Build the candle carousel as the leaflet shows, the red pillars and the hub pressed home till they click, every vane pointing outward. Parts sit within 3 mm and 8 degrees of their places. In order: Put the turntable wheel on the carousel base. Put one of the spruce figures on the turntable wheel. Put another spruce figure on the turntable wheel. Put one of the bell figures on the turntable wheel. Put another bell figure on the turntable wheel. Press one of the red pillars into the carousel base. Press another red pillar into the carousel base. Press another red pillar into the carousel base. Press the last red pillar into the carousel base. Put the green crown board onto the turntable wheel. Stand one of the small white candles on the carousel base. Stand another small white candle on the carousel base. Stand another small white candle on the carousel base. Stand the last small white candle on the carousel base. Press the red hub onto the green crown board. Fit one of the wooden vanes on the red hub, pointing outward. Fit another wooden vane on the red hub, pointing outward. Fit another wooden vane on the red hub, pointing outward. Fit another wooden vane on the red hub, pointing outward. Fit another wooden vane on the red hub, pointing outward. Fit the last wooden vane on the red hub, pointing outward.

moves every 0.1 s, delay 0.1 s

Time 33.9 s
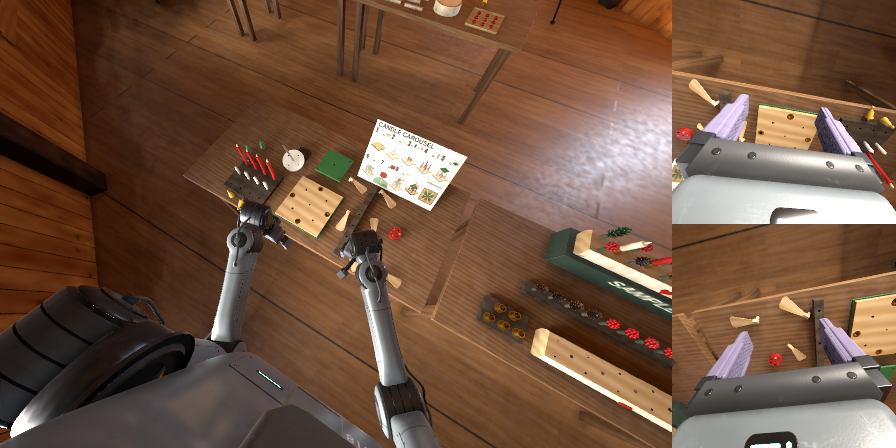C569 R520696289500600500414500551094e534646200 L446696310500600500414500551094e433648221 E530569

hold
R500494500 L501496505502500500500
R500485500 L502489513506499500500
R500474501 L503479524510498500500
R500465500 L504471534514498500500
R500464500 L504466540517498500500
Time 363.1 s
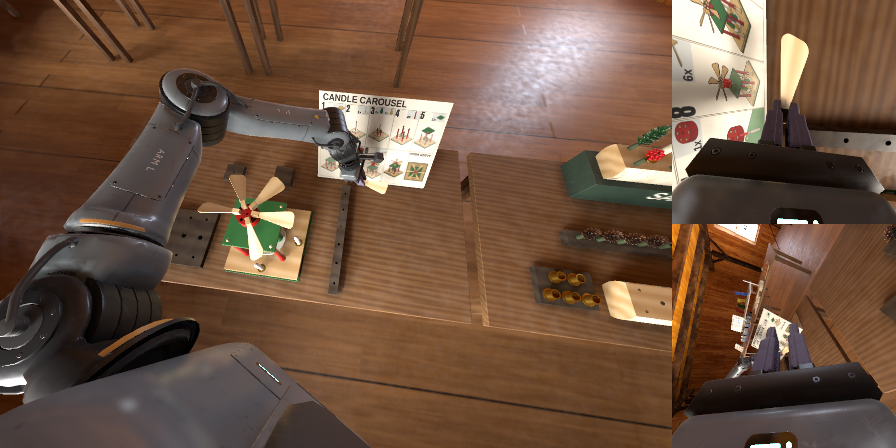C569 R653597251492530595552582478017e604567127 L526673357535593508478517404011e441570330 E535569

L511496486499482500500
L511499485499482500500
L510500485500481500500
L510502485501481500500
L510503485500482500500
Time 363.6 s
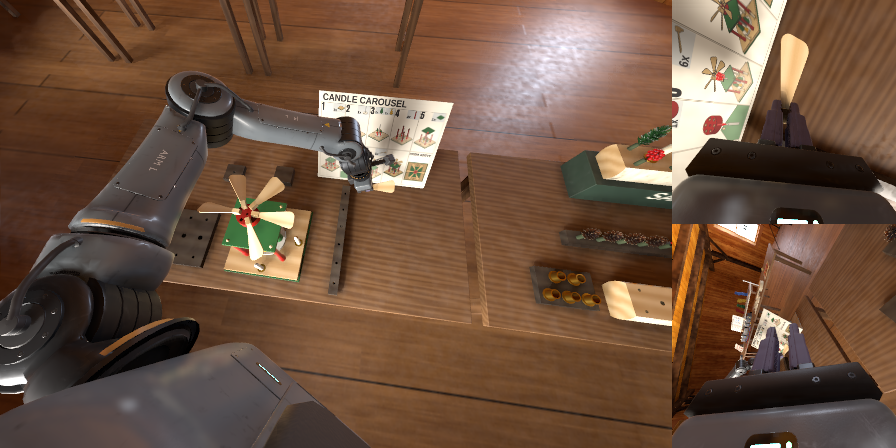C569 R653597251492530595552582478017e604567127 L532672349530593520513516402011e446573329 E535569

L510503485500482500500
L510503485500481500500e523504495
L510502485500481500500
L510502485500482500500
L510503484500482500500
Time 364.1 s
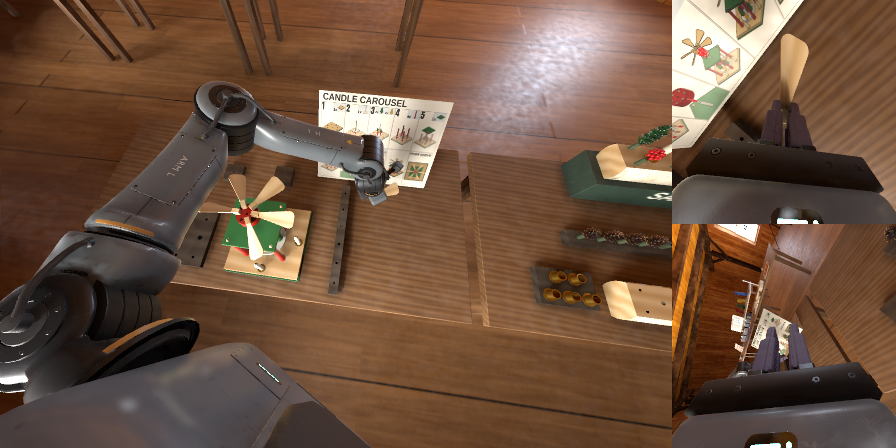C569 R653597251492530595552582478017e604567127 L537673340522593529547516413011e457575326 E535569

L510503485500481501500
L510502485500481501500
L510502484500482500500
L509502484500482500500
L509503484500481500500
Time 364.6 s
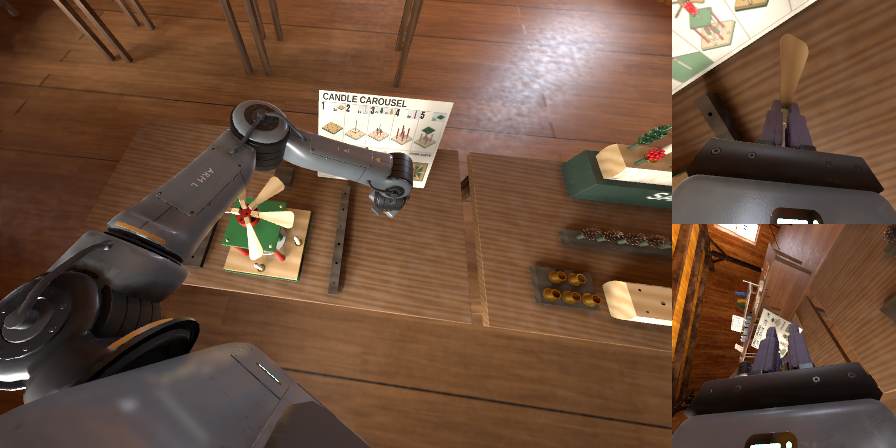C569 R653597251492530595552582478017e604567127 L543674332510593534574516434011e471580320 E535569

L510502484500481500500e527503484
L509503484500482500500e530498482
L509503484500482500500e532494480
L509503484500482500500e530494479
L508506486500481500500e529495477
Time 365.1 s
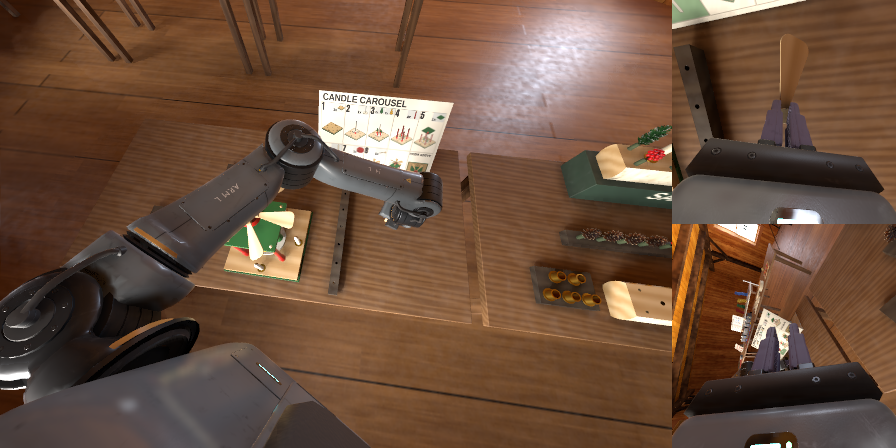C569 R653597251492530595552582478017e604567127 L548676323498593536592516465011e486580309 E535569

L507510487500482500500e527498476
L505510491500485500500
L502510495500489500500
L500509498500494500500
L500508499500498500500
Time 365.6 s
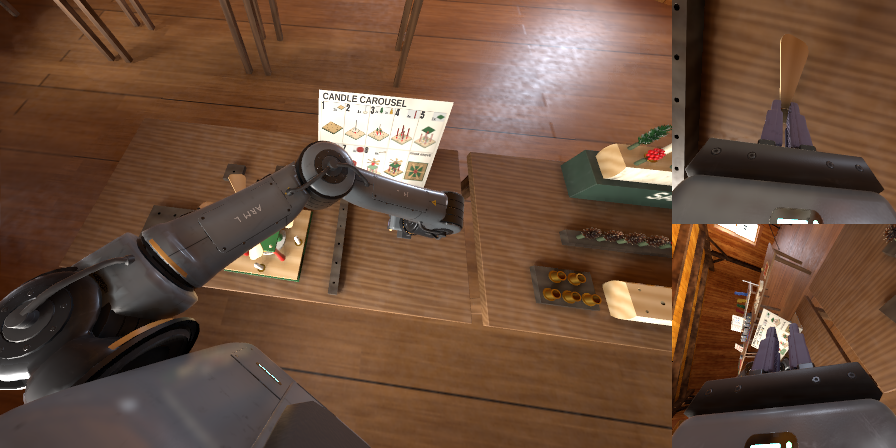C569 R653597251492530595552582478017e604567127 L550682318488593534598516492011e495582300 E535569

L500509500
L500510500
L500508500
L500505500
hold
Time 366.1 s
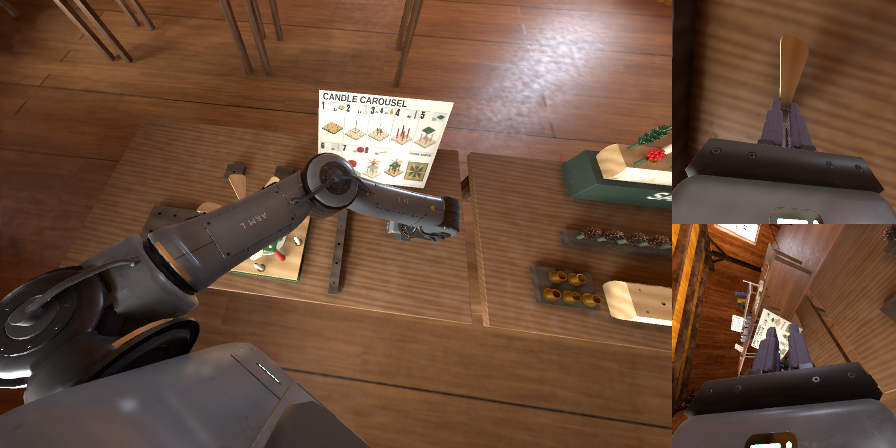C569 R653597251492530595552582478017e604567127 L550686318488593534598516492011e496585298 E535569

L500502500
hold
hold
L500502500500500500516
hold
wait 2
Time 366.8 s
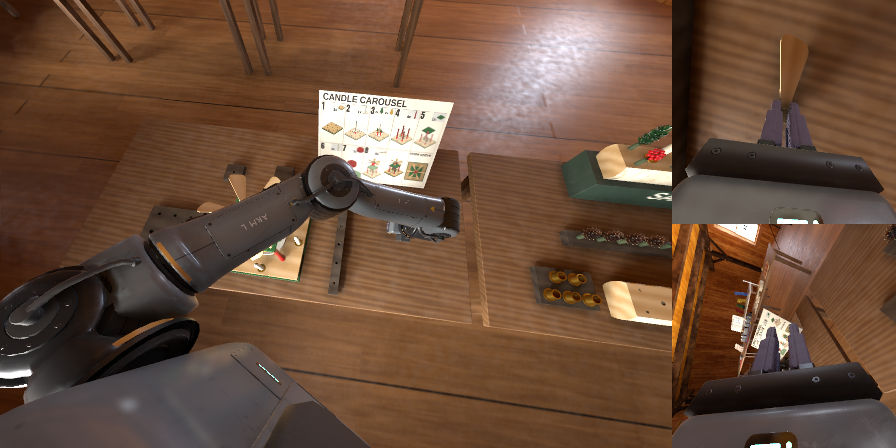C569 R653597251492530595552582478017e604567127 L550686317487593533598516492025e496585298 E535569

hold
hold
hold
hold
L501491497
L502483495
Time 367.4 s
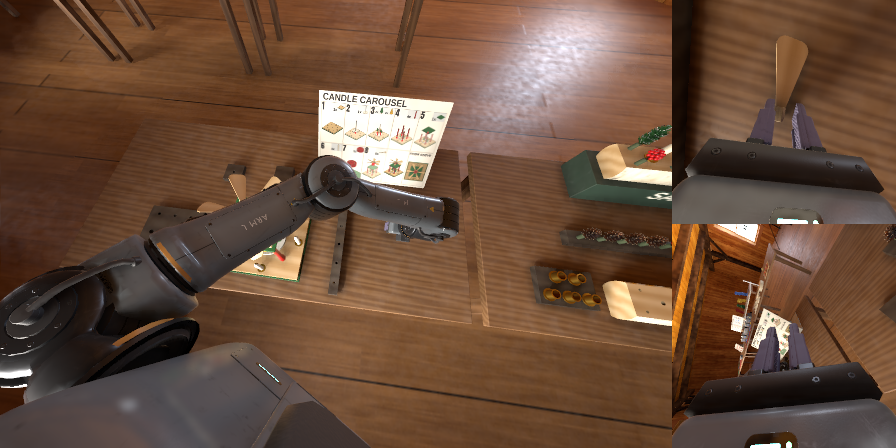C569 R653597251492530595552582478017e604567127 L550686317488593534598516492027e496584298 E535569

L503479495
L502479496e502483503
L501484497e502483502
L501491499e502489500
L500497500
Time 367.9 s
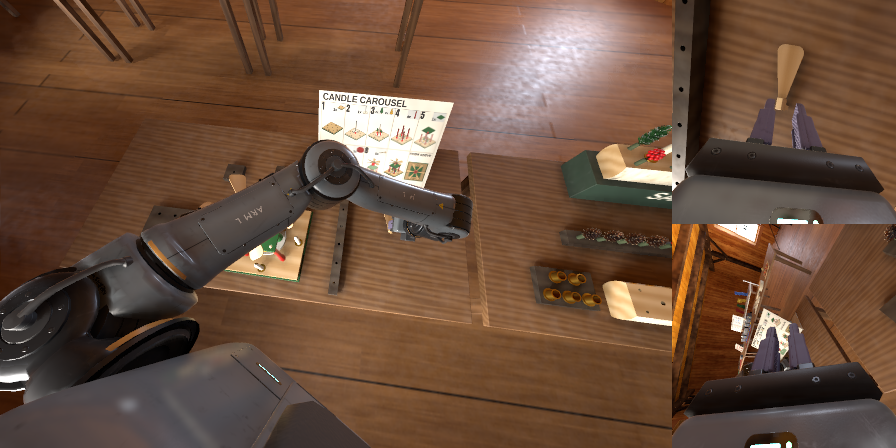C569 R653597251492530595552582478017e604567127 L551676315488593534598516492027e497577300 E535569

hold
hold
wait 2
L501491498
L502480496e500482502
L502470495e503470501
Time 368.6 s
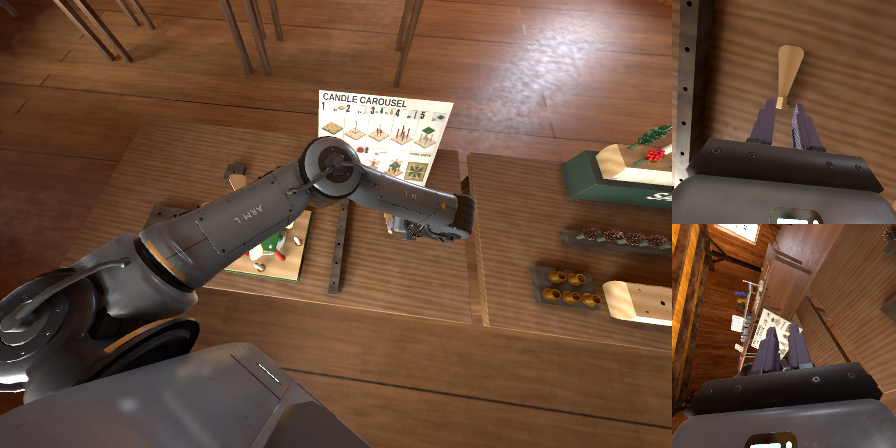C569 R653597251492530595552582478017e604567127 L552671314488593534598516492027e497573301 E535569

L502465494e503464499
L502467494e502466498
L502474495e502473496
L501483497e503481495
L500491498e501488497
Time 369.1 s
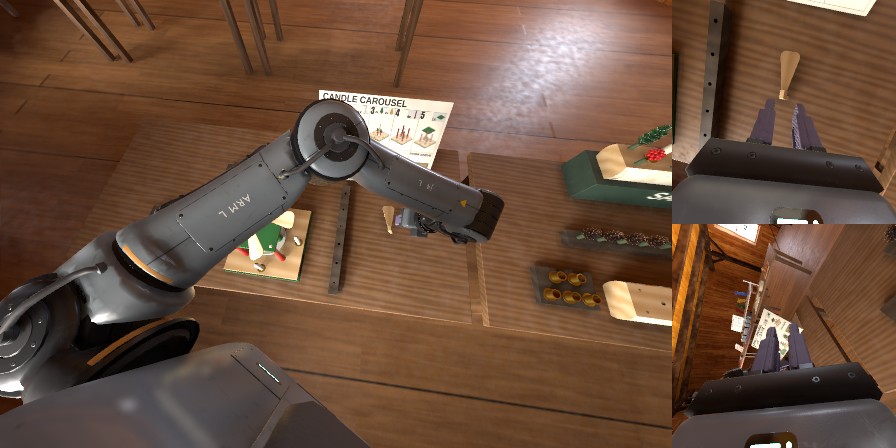C569 R653597251492530595552582478017e604567127 L553657312488593534598516492027e498557299 E535569

L500496499
hold
hold
hold
B500500504
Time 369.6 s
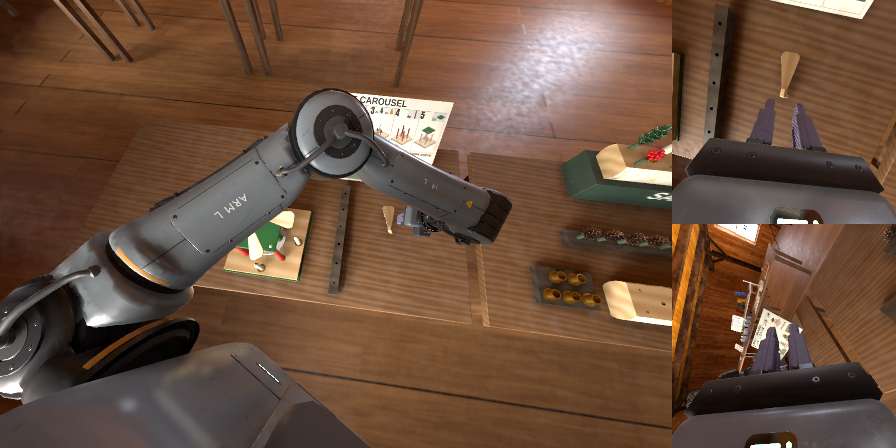C569 R653597251492530595552582478017e604567127 L553655311488593534598516492027e498555299 E535569

B500500514
B500500529
B500499543
B501499555
B501499564
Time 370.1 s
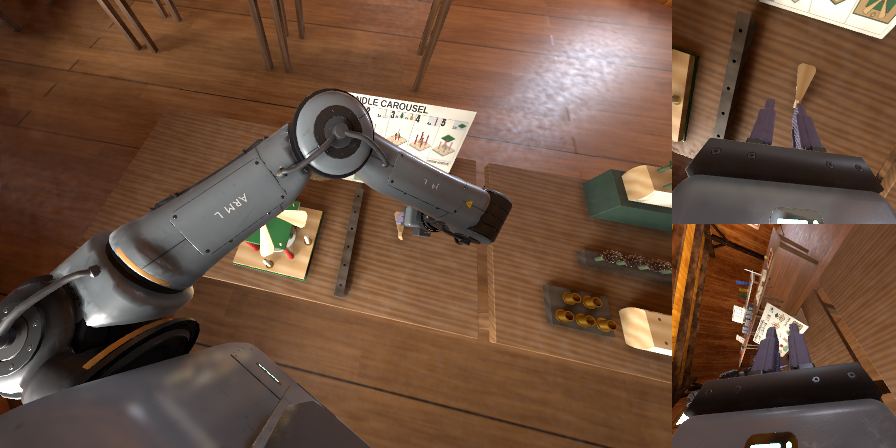C569 R653597251492530595552582478017e602567124 L553655311488593534598516492027e500555298 E535569

B500499568
B500500569
B501500567
B501499561
B500499552
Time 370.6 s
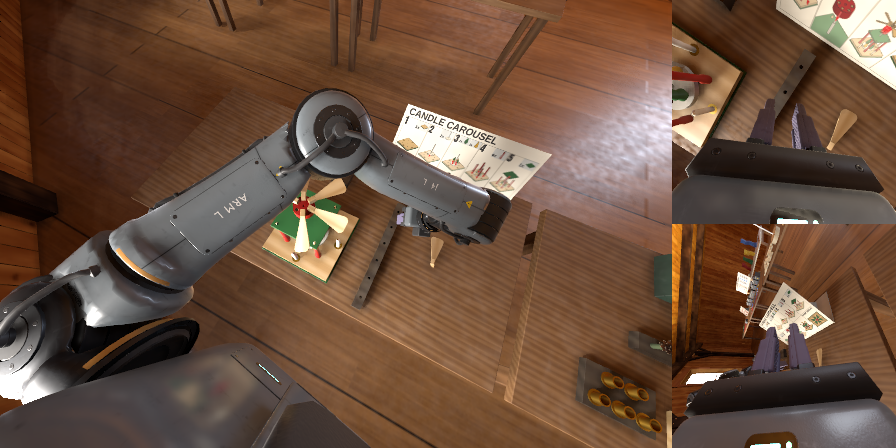C569 R653597251492530595552582478017e603567125 L553655312488593534598516492027e500556298 E535569

B500500540
B500500526
B500500511
hold
hold
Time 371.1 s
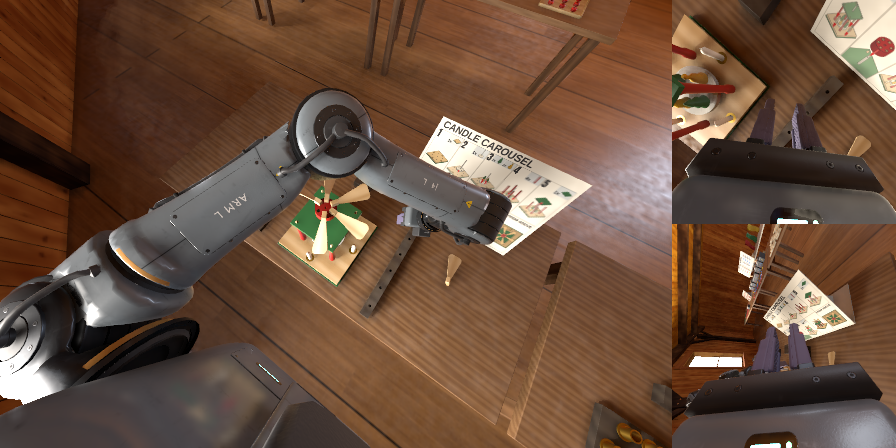C569 R653597251492531595552582478017e604567127 L553655311488593533598516492027e498556299 E535569

hold
hold
hold
hold
R493507502498500497500 L496497508498498498500e493492507
R486516504495500493500 L490494517497496496500e484485515
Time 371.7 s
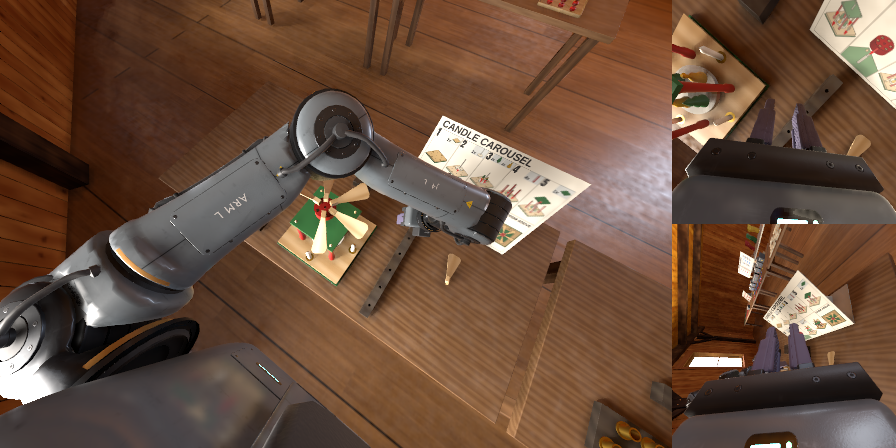C569 R653597251492531595553582478017e604567127 L553655312488594533599515492027e497554300 E535569

R477526507492500490500 L483490529495494494500e472485526
R472532509491500487500 L480487535493493492500e462488533
R469535509490499485500 L479485539492492491500e454488534
R468536509489499485500 L478485540492492490500e450495533
R468536509489500484500 L477485541493491490500
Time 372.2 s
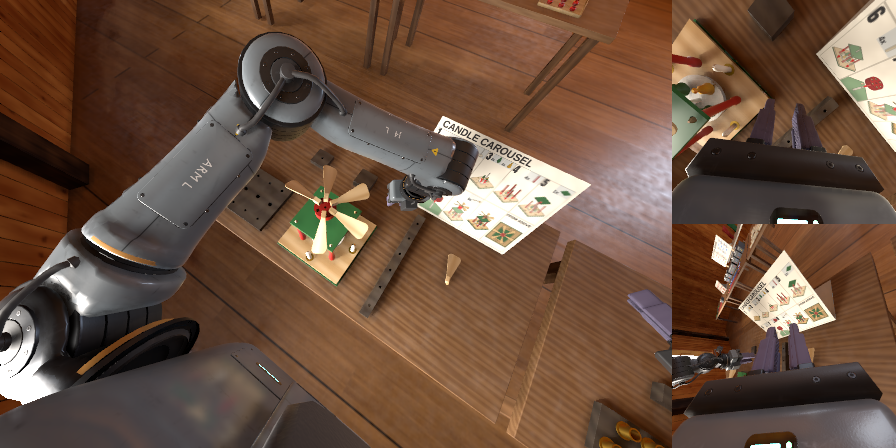C569 R639613255500547588570563466017e604567127 L543648329497598521600502504027e476548317 E535569

R468535509489500484500 L476485541494491490500
R468535508489499485500 L476484539494491489500
R469536508489499485500 L474483538494491489500
R469535509489500484500 L470483536494492489500
R469534509489500484500 L468483533495492489500
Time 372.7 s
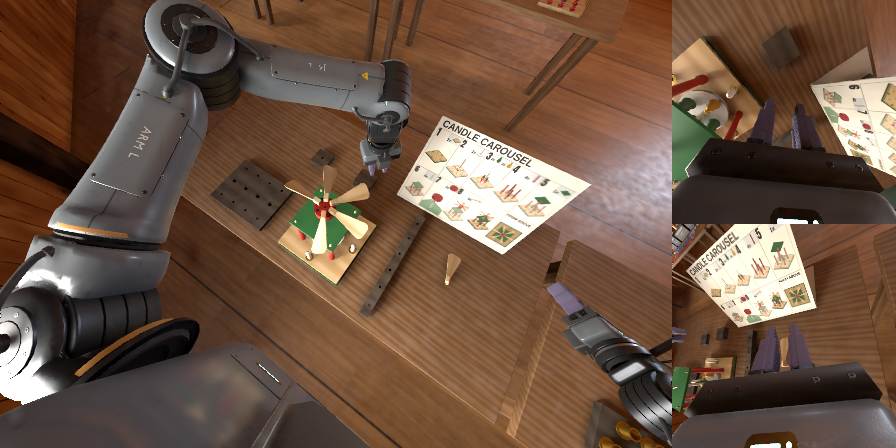C569 R622633260516562577585531457017e609566136 L529639351515598510596483522027e448547327 E535569

R469535509489500484500 L466483530495491489500
R470534508489500484500e517500550 L464483527496491488500e446501502
R469534508489500485500 L461482524496491488500e443500497
R470534509489500484500 L458483521496491488500
R469535508489500484500 L457483517497492488500
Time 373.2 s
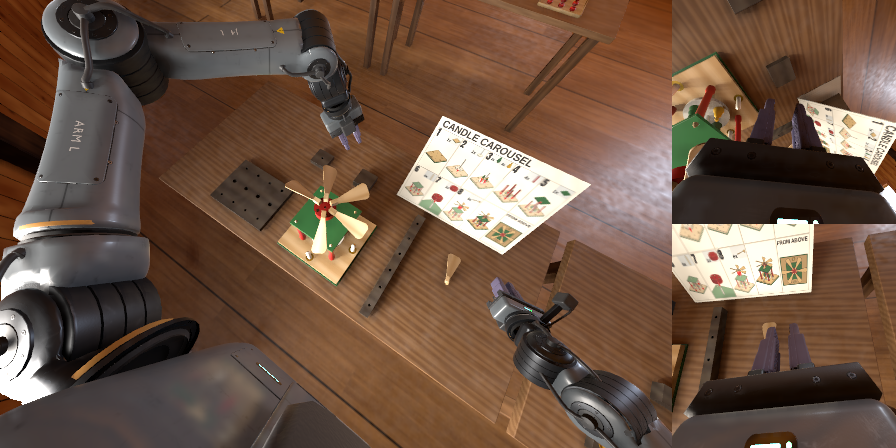C569 R604652265536569563589495455017e618568164 L509629366535593506585466540027e417548327 E535569

R470533508489500485500 L456483514497492489500
R474530507490500486500 L460484511498492490500
R477526507492500487500 L464486508498493490500
R481525505493500488500 L463487507498493490500
R487527503493500489500 L458485508499492489500
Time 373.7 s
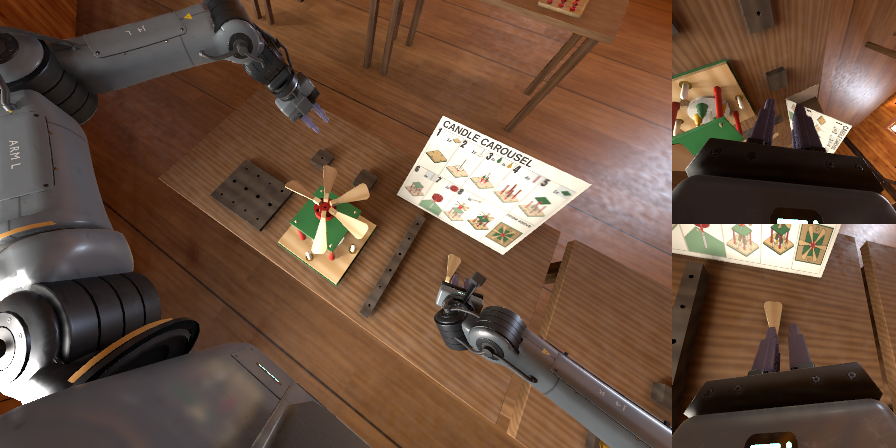C569 R588670269555567550583461460017e612590194 L485620374554584509568451554027e391554318 E535569

R493524501494501492500 L456484509499492488500
R497516500497501496500 L459486509499492489500
R501509499499500498500 L467491507500493490500
L477502505500495492500
L486510503500497495500
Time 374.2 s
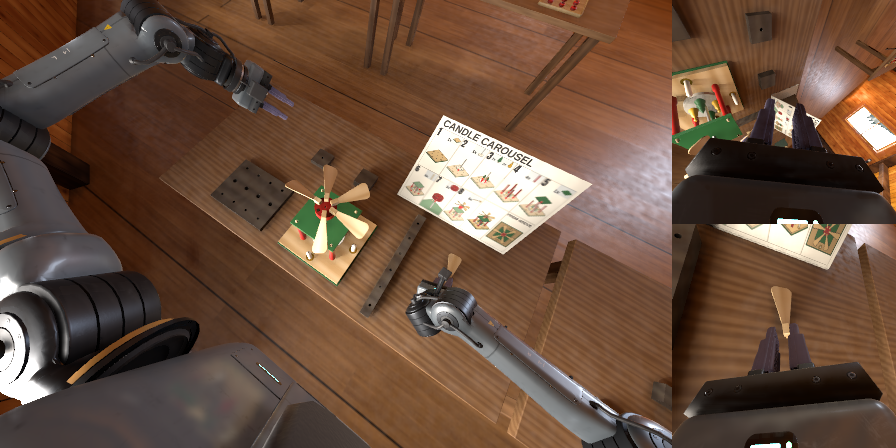C569 R587677270561565546579452462017e607600198 L466614378567573516550440562027e373562305 E535569

R500500500 L494511502
L499507501
hold
hold
hold
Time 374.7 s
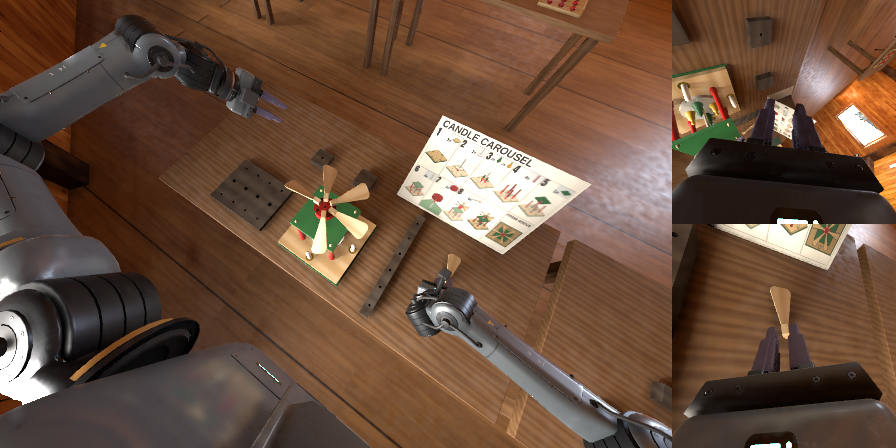C569 R587677270561565546579453462017e607599198 L463618379569571517547439563027e372563304 E535569

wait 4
R500500499
hold
hold
hold
R505505506
R511511512
R514514514
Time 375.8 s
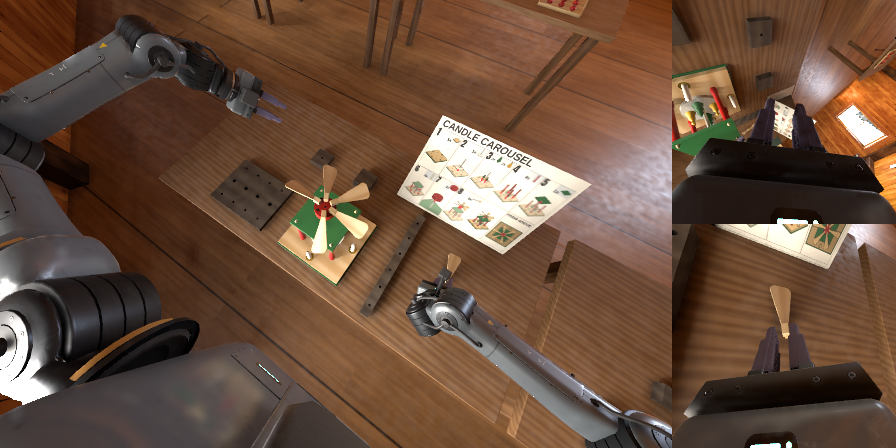C569 R589680272561565546579452462017e607594203 L463618378568571517547439563027e372563304 E535569

R514515510499499500500 L500500500
R510512504499499500500
R506507501
R502504500500500500500
hold
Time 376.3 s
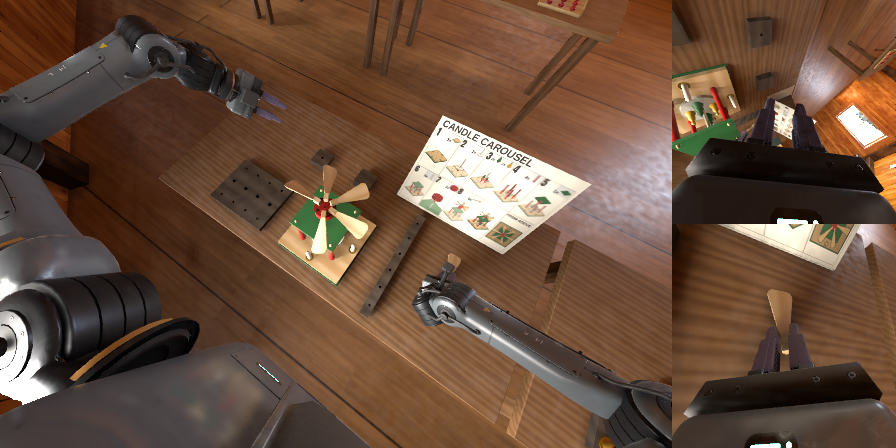C569 R594685275561565546579452463017e606588210 L463618378568571517547439563027e372563304 E535569

hold
hold
hold
R500500500500500500483
hold
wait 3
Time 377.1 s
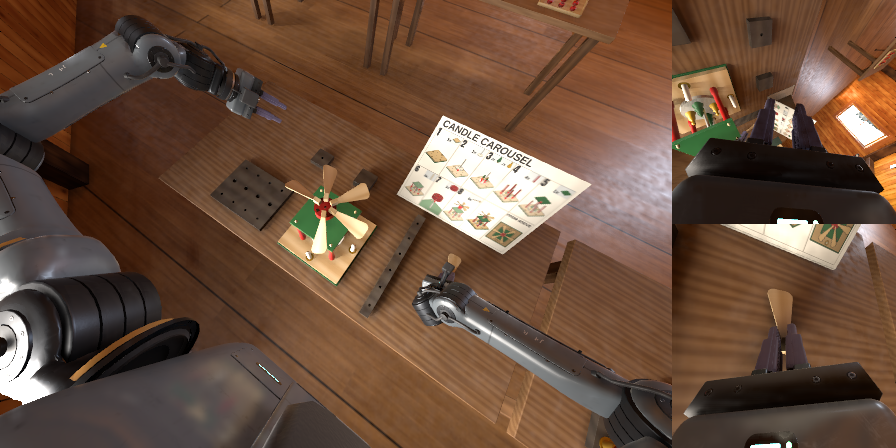C569 R594685275561564546579452463011e606588210 L463618378568571517547439563027e372563304 E535569

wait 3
R500490500500499500500
R499479501500497500500
R497472503501492501500
R495470504502486503500
R493468505502483503500e506435503
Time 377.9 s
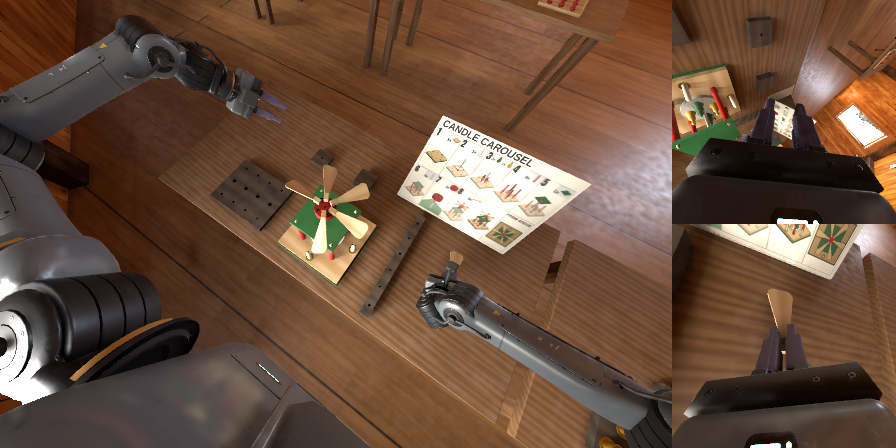C569 R592676276556565552583453470011e610573210 L463618378569571517547439563027e372563304 E535569

R491467506502482503500e506446489
R486468506502482504500e511466472
R484468508502481504500e513483462
R481469510503481504500e512491461
R478469512503481504500e509496465
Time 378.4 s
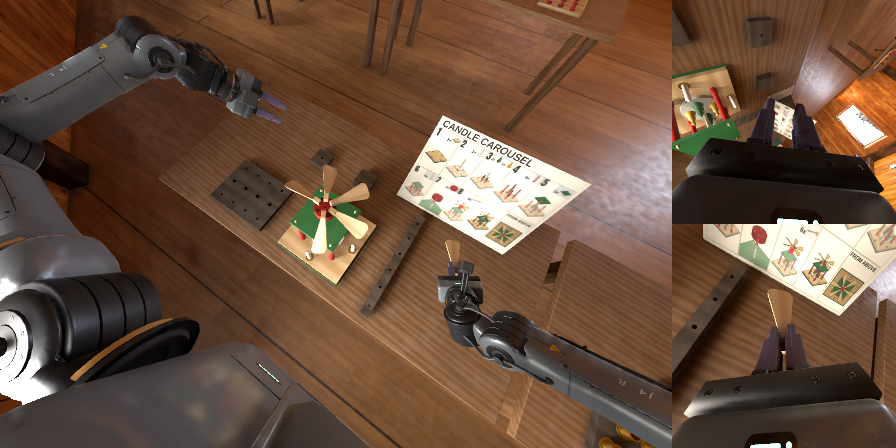C569 R586658279530565569591459498011e615556196 L463618378569571517547439563027e372563304 E535569

R475472513502481504500e507502469
R474475513501481504500e505504475
R473478513500482504500e504507480
R472479513500482505500e502506488
R471480513500481505500e501507495
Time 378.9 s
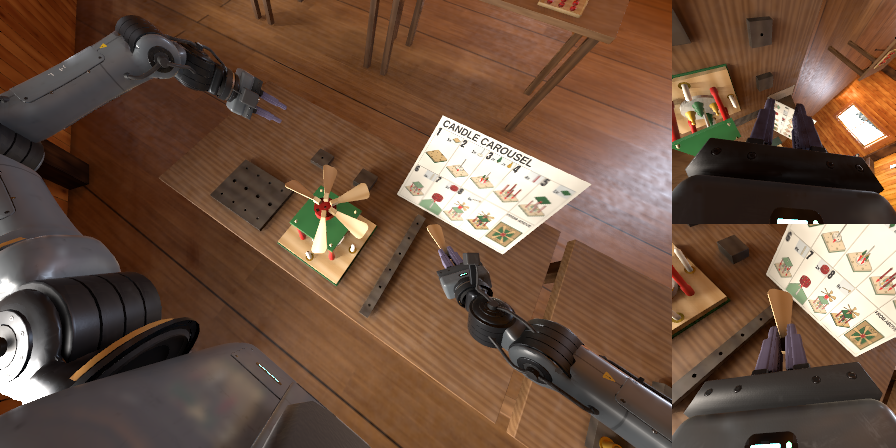C569 R571644286499565576589466529011e617558184 L463618378568571517547439563027e372563304 E535569

R471481513500481504500e500502502
R470482513500482504500
R469482513500482504500
R470482513499482504500
R470481512498482504500
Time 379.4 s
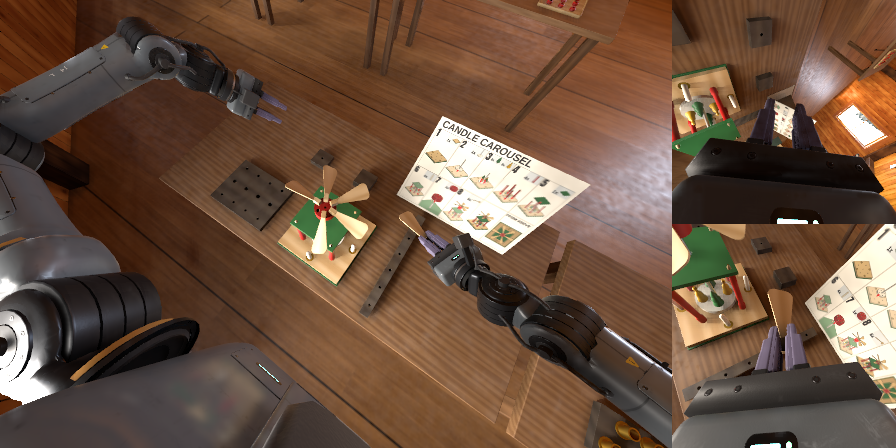C569 R555634294468563570576473559011e616557190 L463618378568571517547439563027e372563304 E535569

R470481512498482504500
R470481512498482504500
R471482511498481503500
R471482511498481503500e489489527
R471481511498482504500e486488529
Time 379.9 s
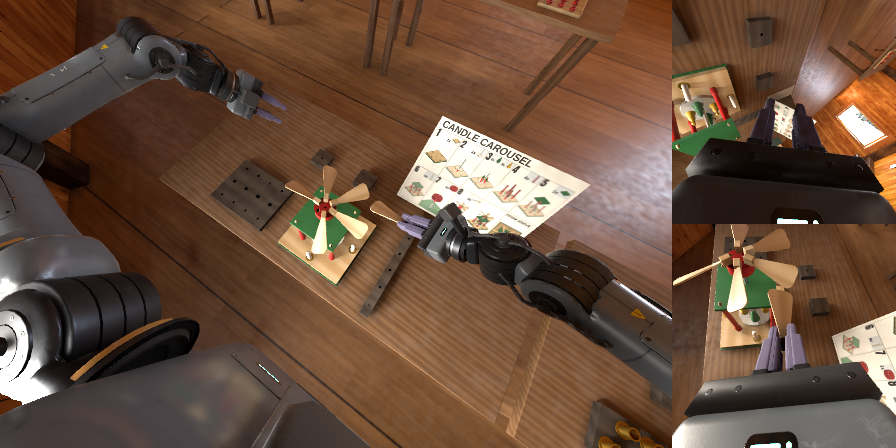C569 R538624300442563552552480583011e612551203 L463618378568571517547439563027e372563304 E535569

R471481510497482503500
R471483509497482503500
R470484509497482503500
R468487507497482502500
R467489505497482502500
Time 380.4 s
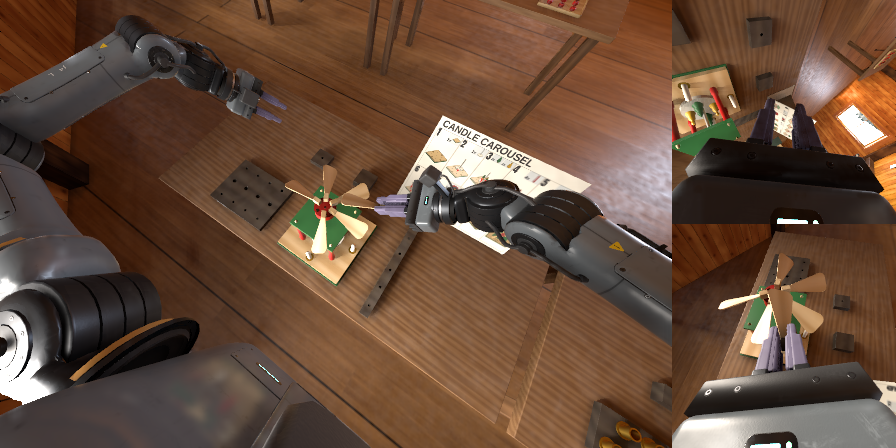C569 R520613306424561521518488598011e602546221 L463618378568571517547439563027e372563304 E535569

R466494502497482502500
R465498500496482502500
R465502497496482501500
R466506494496482501500
R468510490496482501500
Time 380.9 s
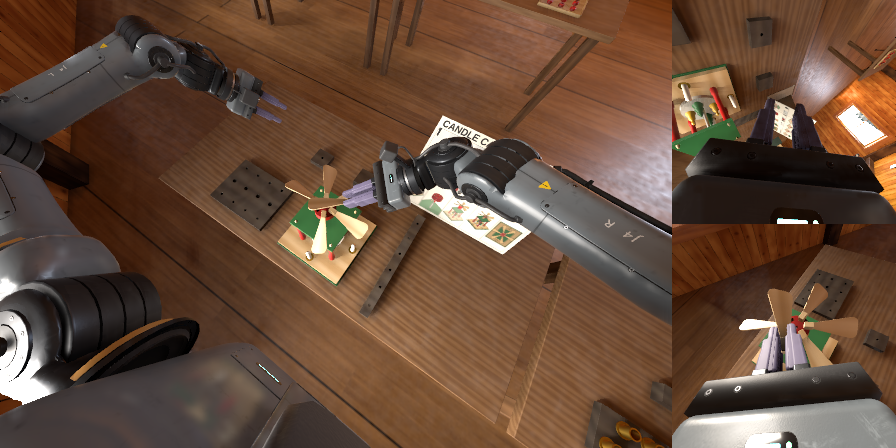C569 R503612306420559492486494599011e585546238 L463618378568571517547439563027e372563304 E535569

R471513489497483501500
R477513490497486500500
R483511491498489500500
R489508494499494500500
R494505496
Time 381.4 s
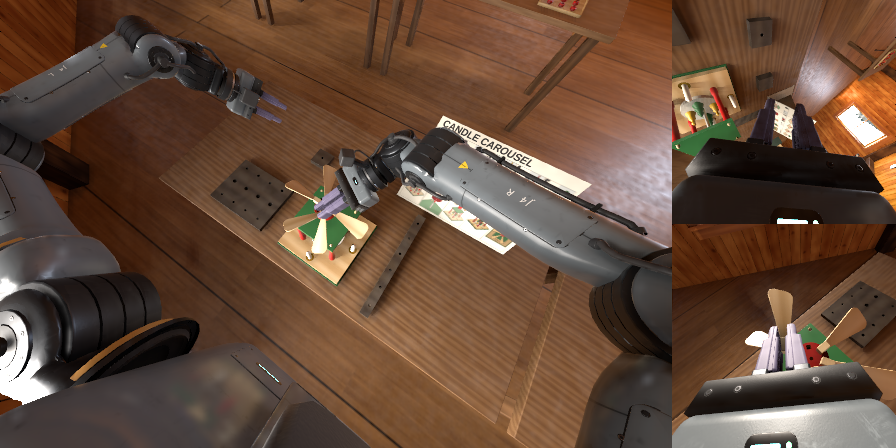C569 R490618300424557468461499592011e572549248 L463618378568571517547439563027e372563304 E535569

R498503498
R499501500500500500500
hold
hold
hold
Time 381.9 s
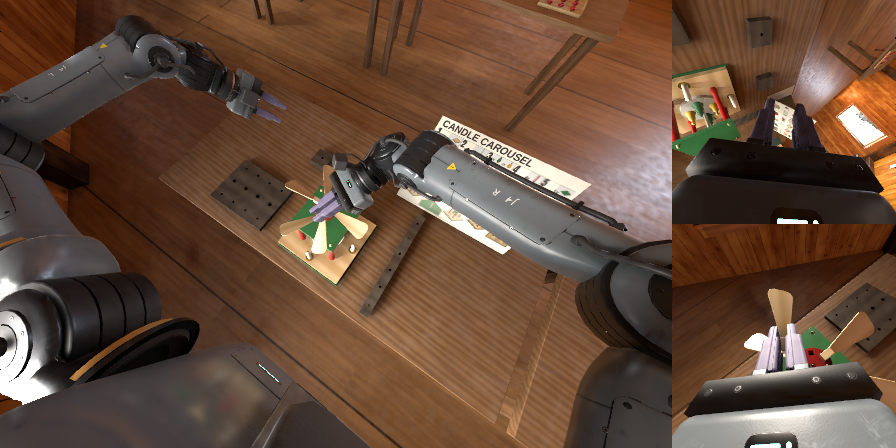C569 R489619300425557468460500592011e572549248 L463618378568571517547439563027e372563304 E535569

hold
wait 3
R497503507500499500500
R494507514
R491509517
R492508517
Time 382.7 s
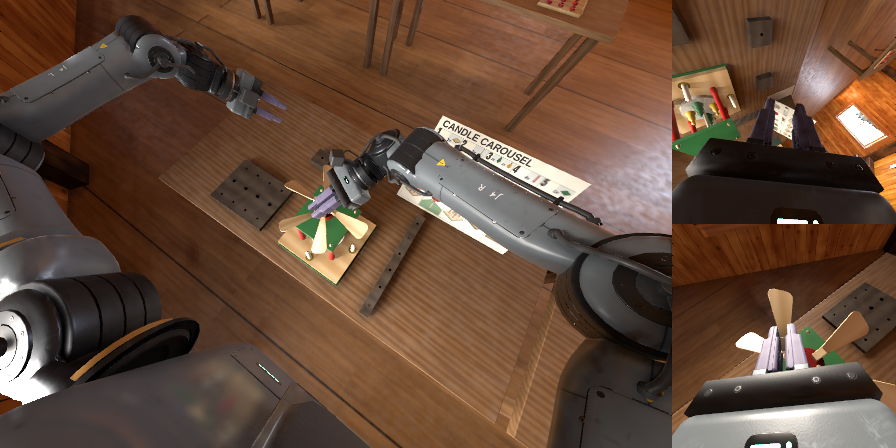C569 R486622305425557467459500591011e566552251 L463618378568571517547439563027e372563304 E535569

R495506512
R497505506 L500500500
R499504502
R500503500
R500502500
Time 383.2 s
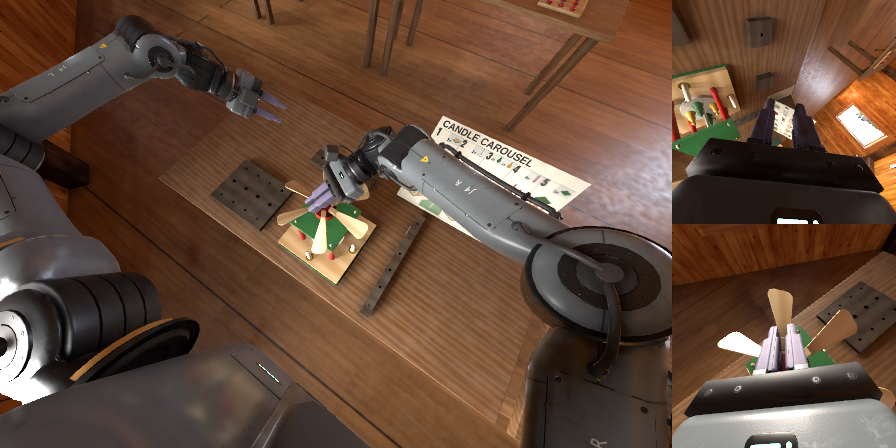C569 R485624308425557467459500591011e562555253 L463618378568571517547439563027e372563304 E535569

hold
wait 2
R500501500
R500501500501500499500
R500502500
R500502500
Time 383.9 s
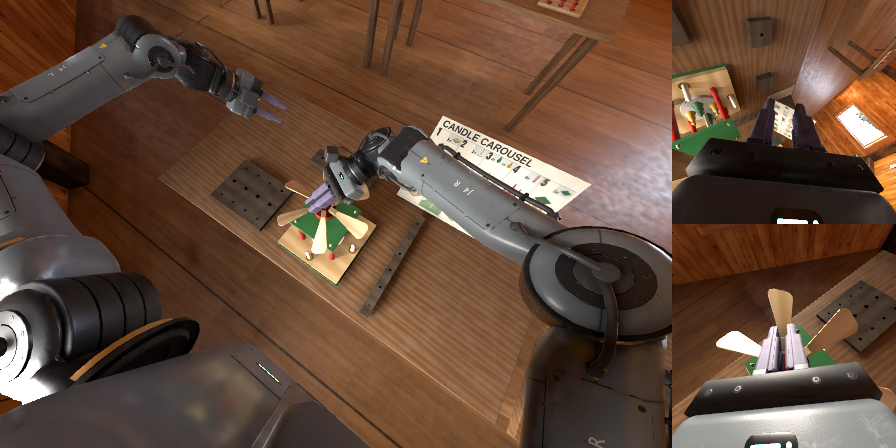C569 R485625308426558467459499591011e562555253 L463618378568571517547439563027e372563304 E535569

R500503500
R500504500
hold
hold
hold
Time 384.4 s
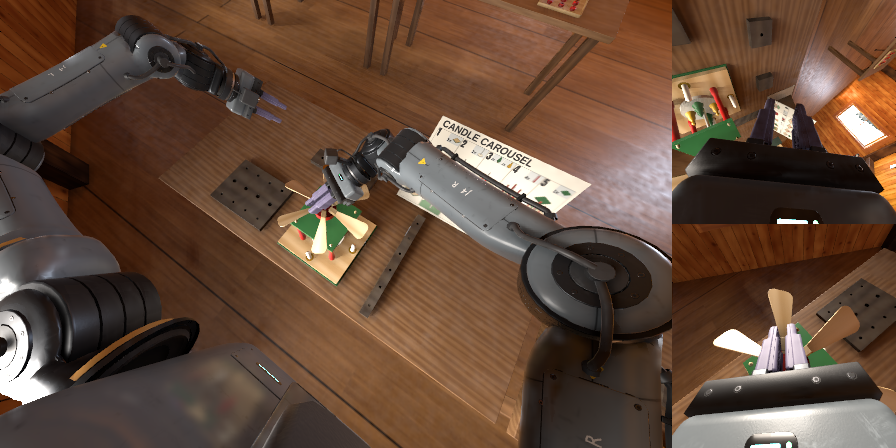C569 R485626308426558467459499591011e561555254 L463618378568571517547439563027e372563304 E535569

R500503500
R500506500
R500507500
R500505500
hold
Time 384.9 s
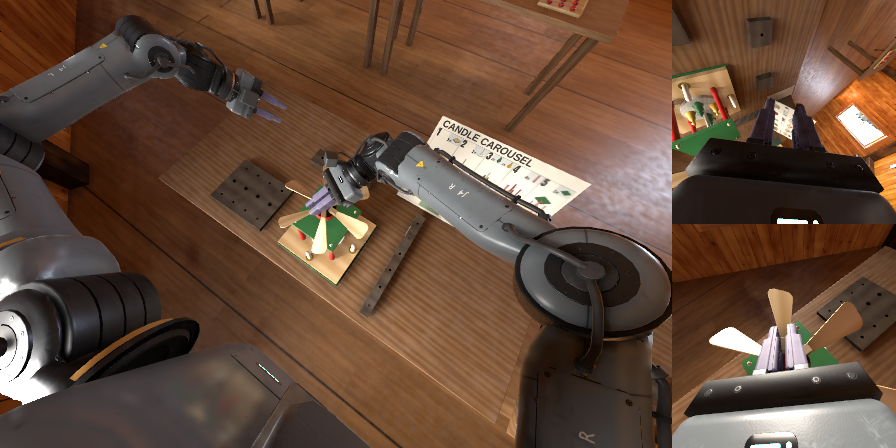C569 R485629308426558467459499591011e561557254 L463618378568571517547439563027e372563304 E535569

hold
R501500500500500500510
R501500500500500500506
R500500500
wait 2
R500500500
hold
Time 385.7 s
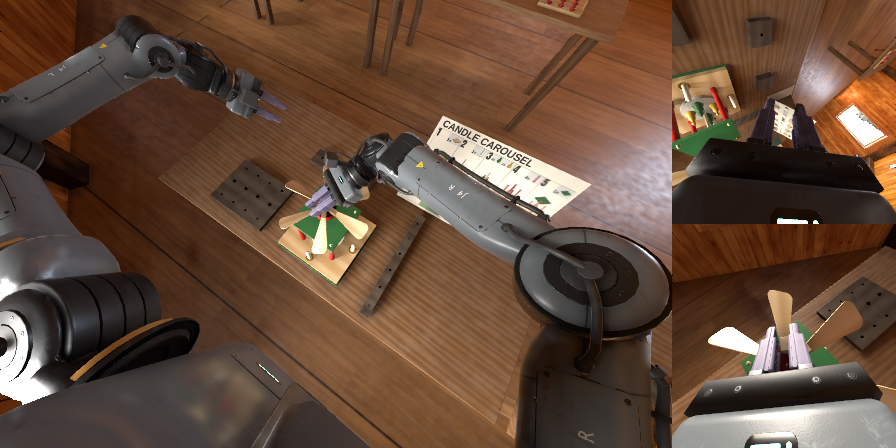C569 R485629308426558467459499591017e561557254 L463618378568571517547439563027e372563304 E535569

hold
R500491500
R500484500
R501488500
hold
hold
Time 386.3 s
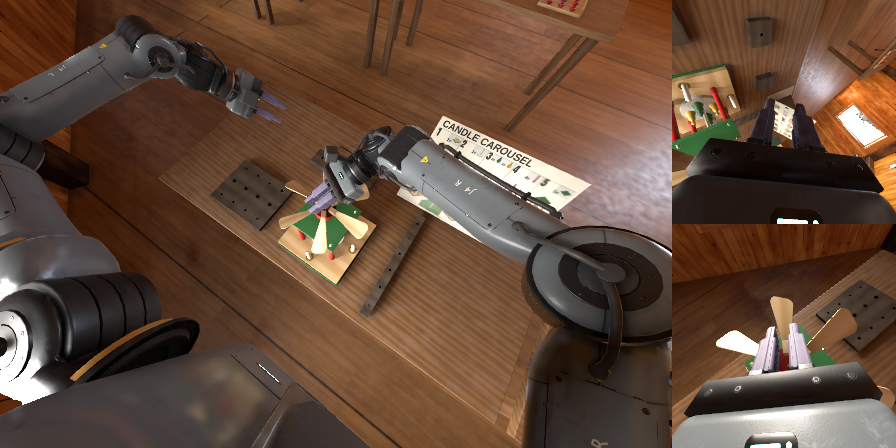C569 R485624308426558467459499591017e562554253 L463618378569571517547439563027e372563304 E535569

hold
R505482503500500500540 L500500500500500500540
R511465505500500500540 L500500500500500500540
R518460508500500500540 L501500500500500500540
R522462510500500500540 L500500500500500500540
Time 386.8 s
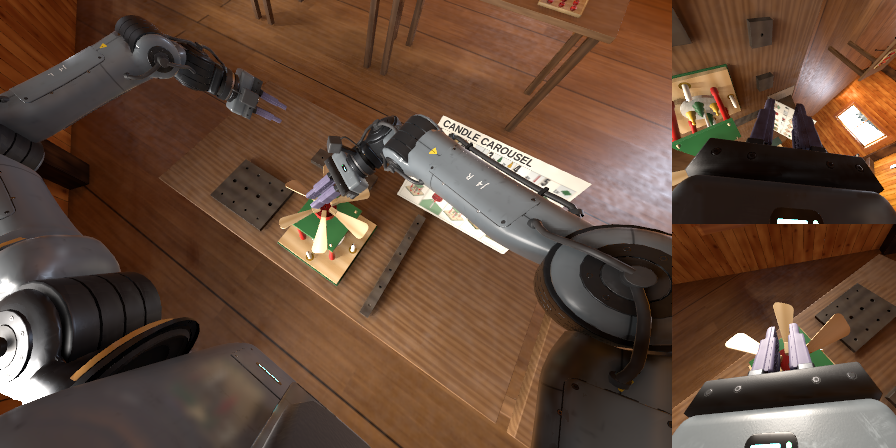C569 R488615310426558467459499591026e564548251 L463618378569571517547439563035e372563304 E535569

R523462511500500501540 L500500500500500500540
R523464510500500501540 L500500500500500500537
R519471508500500500533 L500500500
R513479506
R507488504499499500500
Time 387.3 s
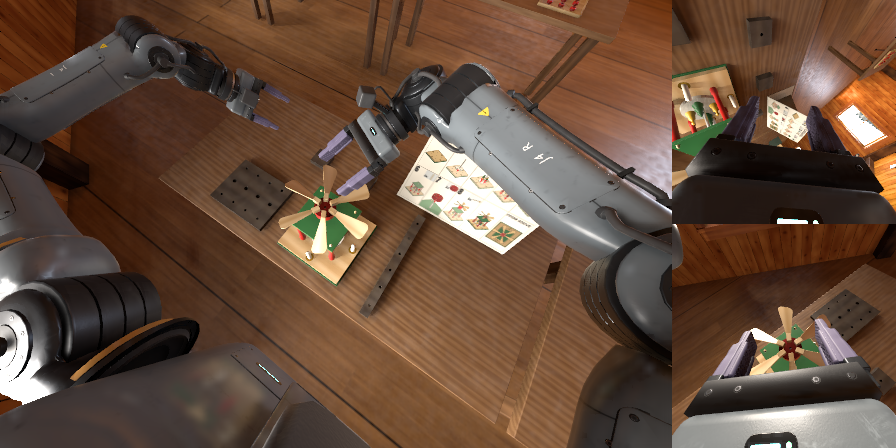C569 R500596315425558468460499591094e565541249 L463618378569571517547439563068e372563304 E535569

R504493502
hold
R501499500
hold
hold
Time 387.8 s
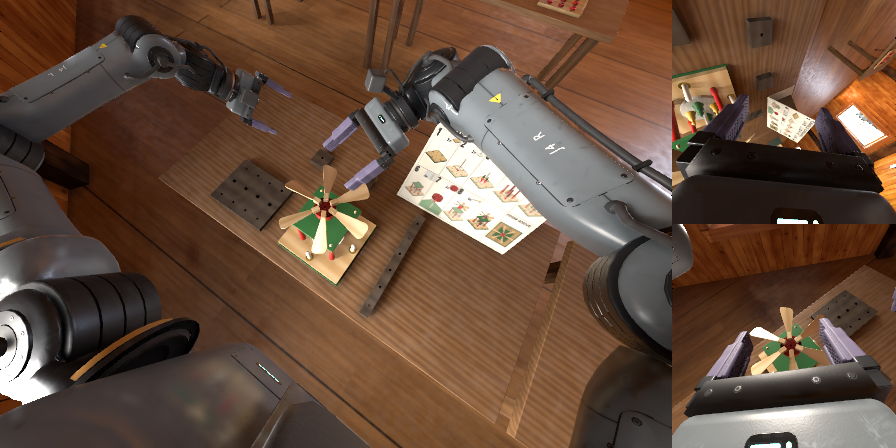C569 R502593316426558467459499591094e564540249 L463618378568571517547439563094e372563304 E535569

hold
hold
hold
hold
hold
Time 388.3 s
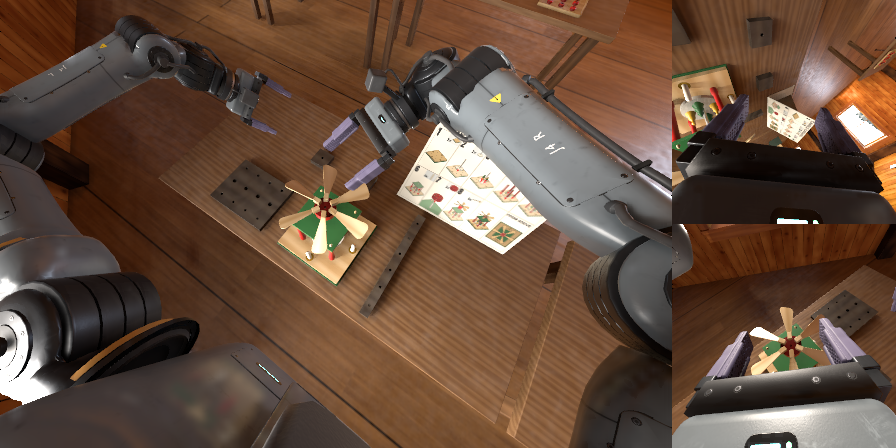C569 R502593316425558467459499591094e564540249 L463618378568571517547439563094e372563304 E535569

hold
hold
hold
hold
hold
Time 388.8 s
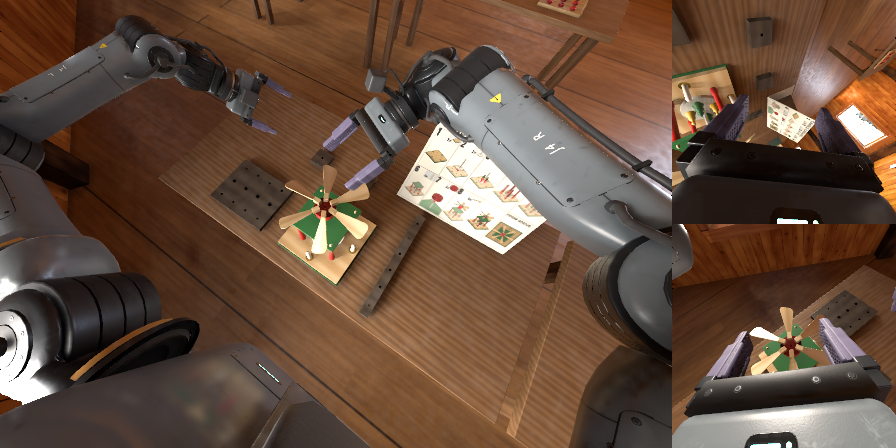C569 R502593316425558467459499591094e564540249 L463618378568571517547439563094e372563304 E535569

done
